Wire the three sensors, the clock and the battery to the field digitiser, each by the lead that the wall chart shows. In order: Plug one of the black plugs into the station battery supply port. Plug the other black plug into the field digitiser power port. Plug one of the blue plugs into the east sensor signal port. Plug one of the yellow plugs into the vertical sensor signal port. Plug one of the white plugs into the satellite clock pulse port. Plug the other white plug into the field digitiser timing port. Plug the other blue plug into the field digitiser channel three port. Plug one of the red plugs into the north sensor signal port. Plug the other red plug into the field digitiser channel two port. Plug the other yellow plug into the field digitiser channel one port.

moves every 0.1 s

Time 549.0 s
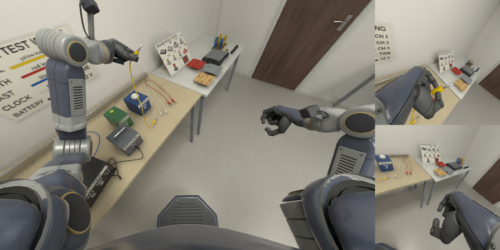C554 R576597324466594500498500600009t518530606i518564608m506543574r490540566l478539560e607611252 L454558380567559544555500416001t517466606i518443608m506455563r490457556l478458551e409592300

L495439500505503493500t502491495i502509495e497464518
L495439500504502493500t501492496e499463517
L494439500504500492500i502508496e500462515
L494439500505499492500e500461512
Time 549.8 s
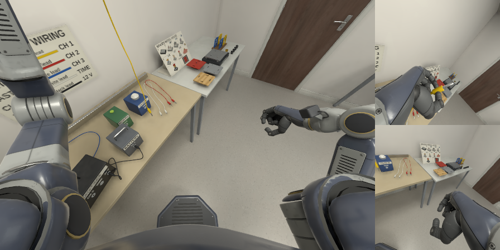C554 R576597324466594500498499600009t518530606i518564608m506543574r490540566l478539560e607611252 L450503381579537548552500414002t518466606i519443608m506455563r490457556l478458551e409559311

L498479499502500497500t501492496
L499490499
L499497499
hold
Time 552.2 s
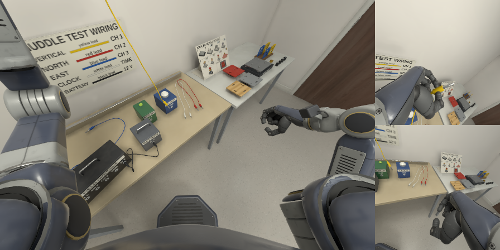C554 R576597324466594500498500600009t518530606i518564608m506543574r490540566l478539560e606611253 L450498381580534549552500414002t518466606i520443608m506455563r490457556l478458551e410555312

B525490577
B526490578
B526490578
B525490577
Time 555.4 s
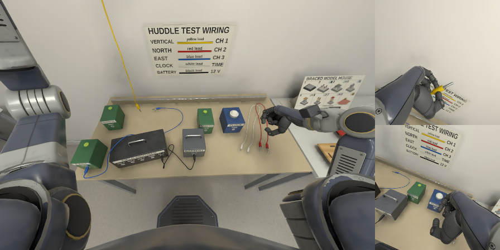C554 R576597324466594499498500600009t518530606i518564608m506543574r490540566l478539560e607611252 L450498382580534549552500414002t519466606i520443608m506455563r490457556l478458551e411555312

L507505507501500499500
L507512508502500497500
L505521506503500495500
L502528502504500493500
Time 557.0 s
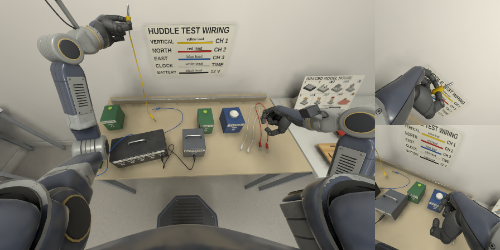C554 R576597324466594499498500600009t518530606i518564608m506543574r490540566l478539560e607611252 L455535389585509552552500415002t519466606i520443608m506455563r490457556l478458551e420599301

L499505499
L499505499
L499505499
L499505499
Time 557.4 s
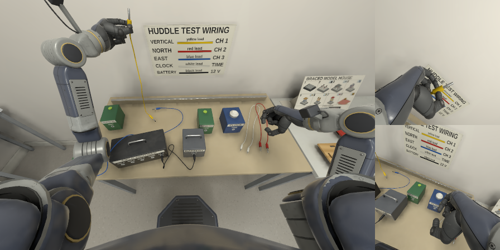C554 R576597324466594499498500600009t518530606i518564608m506543574r490540566l478539560e607611252 L455537389585509552552500415002t519466606i520443608m506455563r490457556l478458551e420601300

L499504498
L499504498
L498505499
L497505499
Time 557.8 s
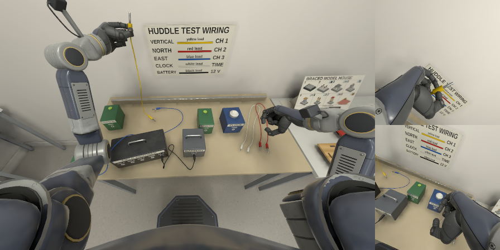C554 R576597324466594499498500600009t518530606i518564608m506543574r490540566l478539560e607611252 L454540389585509552552500415002t519466606i520443608m506455563r490457556l478458551e421603298

L495505498
L494505497
L494505497
L494504497
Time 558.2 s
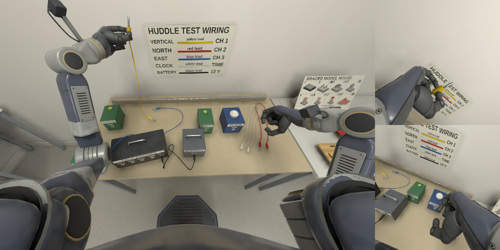C554 R576597324466594499498500600009t518530606i518564608m506543574r490540566l478539560e607611252 L453542389585509552552500415002t519466606i520443608m506455563r490457556l478458551e421605297

L493505497
L492507496
L487512495
L482516494
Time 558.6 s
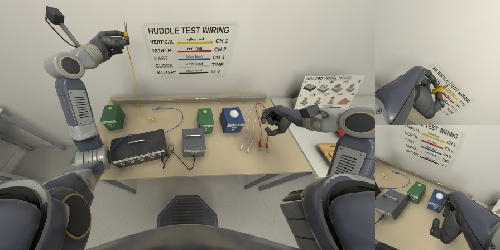C554 R576597324466594499498500600009t518530606i518564608m506543574r490540566l478539560e607611252 L448546387585509552552500415002t519466606i520443608m506455563r490457556l478458551e420607294

L478520493
L476521493
L481516494
L488510495
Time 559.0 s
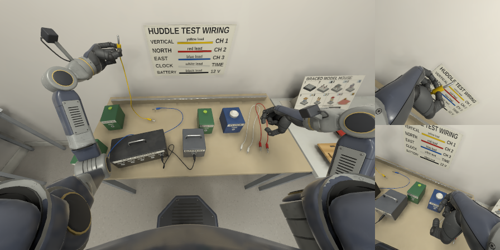C554 R576597324466594499498500600009t518530606i518564608m506543574r490540566l478539560e607611252 L439554385585509552552500415002t519466606i520443608m506455563r490457556l478458551e420612287

L494505497
hold
hold
hold
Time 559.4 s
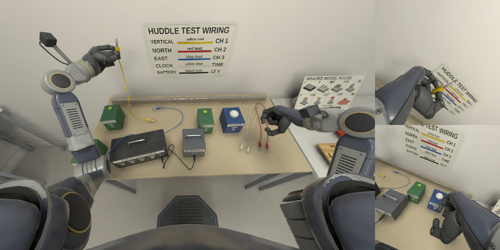C554 R576597324466594499498500600009t518530606i518564608m506543574r490540566l478539560e607611252 L437556385585509552552500415002t519466606i520443608m506455563r490457556l478458551e420613286

hold
hold
hold
L495506495499500502500
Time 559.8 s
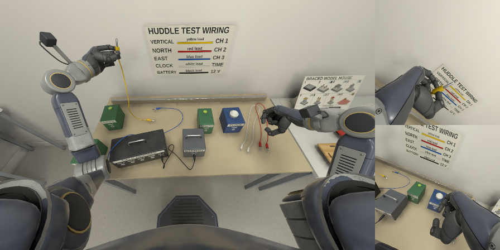C554 R576597324466594499498500600009t518530606i518564608m506543574r490540566l478539560e607611252 L437556385585509552552500415002t519466606i520443608m506455563r490457556l478458551e420613286

L489514490497500504500e494504490
L482523484496500506500
L475531480495500509500
L470538476493499511500
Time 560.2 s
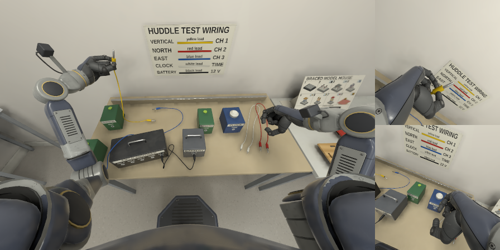C554 R576597324466594499498500600009t518530606i518564608m506543574r490540566l478539560e607611252 L430566379583520551552500415002t519466606i520443608m506455563r490457556l478458551e418616280

L468542474492498513500t502490496i501510494
L468543473490496515500t502491496
L468543472488494517500t501489495i501511493
L468543471487491518500t501487493i502513492
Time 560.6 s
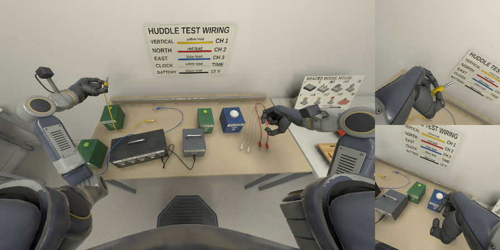C554 R576597324466594499498500600009t518530606i518564608m506543574r490540566l478539560e607611253 L415587367573546551558500418002t519466606i519443608m506455563r490457556l478458551e418620270

L469543471485489519500t501485492i503514491
L472542471484485518500t502484491i504515490
L475540471485481515500t502482490i504516489
L481536471486478512500
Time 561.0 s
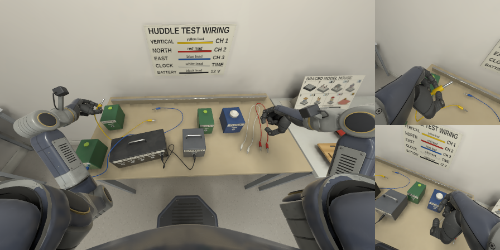C554 R576597324466594499498500600009t518530606i518564608m506543574r490540566l478539560e607611253 L403605356549571551572499431001t519466606i519444607m506455563r490457556l478458551e425625262

L486531473487475509500
L489527474489473506500
L491525475491472505500
L493524476491472504500
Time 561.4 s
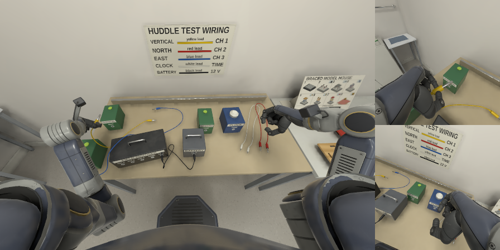C554 R576597324466594499498500600009t518530606i518564608m506543574r490540566l478539560e607611253 L394621342517585549595500469001t519465606i519443607m506455563r490457556l478458551e436629255

L493524479490472503500
L492529491490476506500e501500500
L491533504489481510500
L492532513488486513500t501484492i503515491
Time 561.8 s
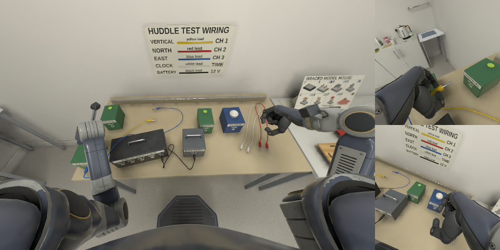C554 R576597324466594499498500600009t518530606i518564608m506543574r490540566l478539560e607611253 L390634338492593537600507504001t519465606i519443607m506455563r490457556l478458551e438630255

L494526516488490514500t501487493i503513492
L495519512490492511500t500491496i502509495m500499499r500499499l500499500
L497511507494495507500t500493497i501508496
L499505503498498503500
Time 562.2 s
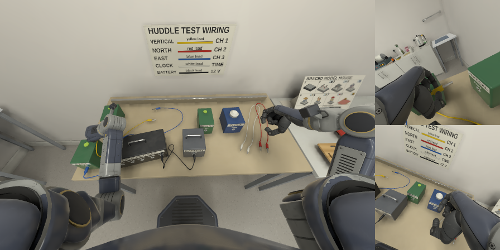C554 R576597324466594499498500600009t518530606i518564608m506543574r490540566l478539560e607611252 L387643342472594521596525514002t519466606i518443608m506455562r490457555l478458551e434628261

Lt500492496m500500501
L500499499500500500500
hold
L499500501
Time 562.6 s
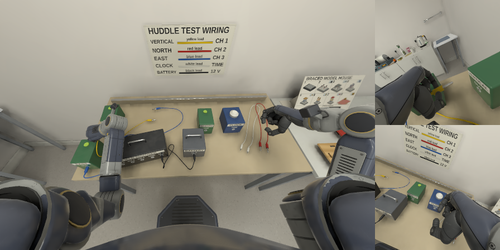C554 R576597324466594499498500600009t518530606i518564608m506543574r490540566l478539560e607611253 L387643343472594520595526515002t519466606i518443608m506455563r490456555l478458551e434628262

L498502508499500499500
L496503517498500498500
L494506527497500496500
L494511532497500495500
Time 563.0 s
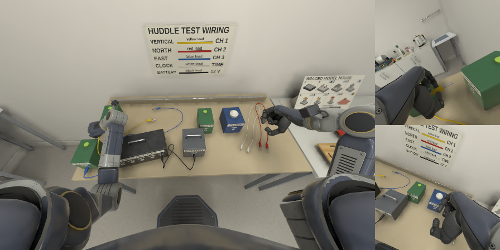C554 R576597324466594499498500600009t518530606i518564608m506543574r490540566l478539560e607611253 L385645350475595517596523514002t519466606i518443608m506455563r490456555l478458551e429625270

L495523523498500497500t501491496i502509495r500500501l501501500
L498534510499500499500t501489494i502511493
L500534501t501487493i503512492e500500499
L500528498t501485492i503514491
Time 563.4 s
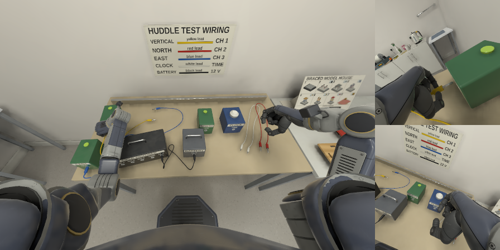C554 R576597324466594499498500600009t518530606i518564608m506543574r490540566l478539560e607611252 L384656357477596514597521514002t519466606i518443608m506455563r490457556l478458551e428623274

L499520498t501484491i503515490
L500513499t501488494i503512494r499500499
L500506499t500492497i501508496m500500499l500499500
hold
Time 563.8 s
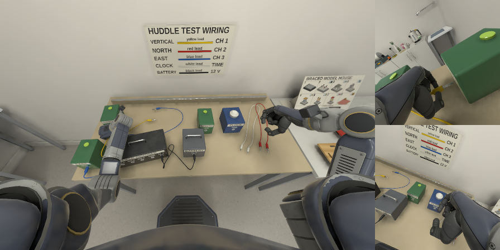C554 R576597324466594499498500600009t518530606i518564608m506543574r490540566l478539560e607611253 L384665357477596515597521514002t518466606i518443608m506455563r490457556l478458551e428623274

Lt501492496
hold
hold
hold
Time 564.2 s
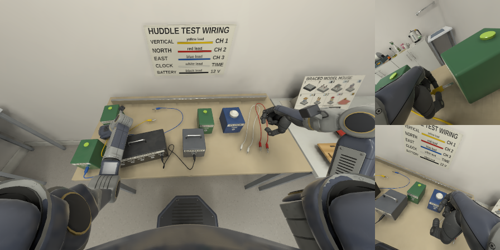C554 R576597324466594499498500600009t518530606i518564608m506543574r490540566l478539560e607611253 L384665356477596515597521514002t518466606i518443608m506455562r489457555l478458550e428623274

L500499500502498500500
L500499502503496500500
L500499502502497500500
L500499502
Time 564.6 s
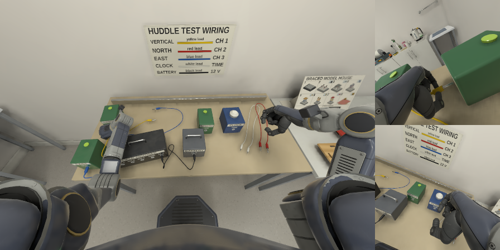C554 R576597324466594499498500600009t518530606i518564608m506543574r490540566l478539560e607611253 L384665357477596517596520518002t518466606i518443608m506455562r489457555l478458550e428623275

L499499502
L499499503
L499500504
L500499504
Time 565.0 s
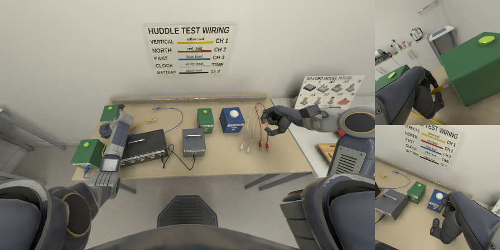C554 R576597324466594499498500600009t518530606i518564608m506543574r490540566l478539560e607611253 L384665359477596517596520518002t518466606i518443608m506455562r489457555l478458550e428622277

L500499502
hold
hold
hold
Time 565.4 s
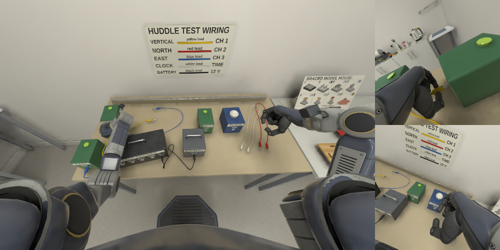C554 R576597324466594499498500600009t518530606i518564608m506543574r490540566l478539560e607611253 L384664360477596517596520518002t518466606i518443608m506455562r489457555l478458550e428621277

L499499504
L499499508
L500498509
L500498509t501490495i502510494m500500501l500501500
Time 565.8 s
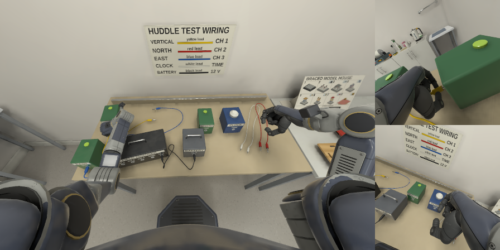C554 R576597324466594500498500600009t518530606i518564608m506543574r490540566l478539560e607611253 L384664363477596516596520519002t517466606i518443608m506455562r489457555l478458550e427620280

L499499509t502488494i503512493
L499498509t502486493i503513492
L500498510t503485492i503515491
L500498511t504483490i504516489
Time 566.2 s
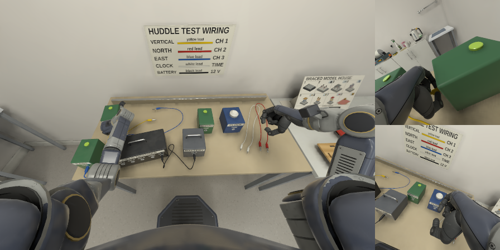C554 R576597324466594500498500600009t518530606i518564608m506543574r490540566l478539560e607611253 L383665366477596516596520519001t517465606i518443608m506455563r489457555l477458550e427618283

L500498512t504483490i504517489
L500497511
L500497508
L501497507
hold
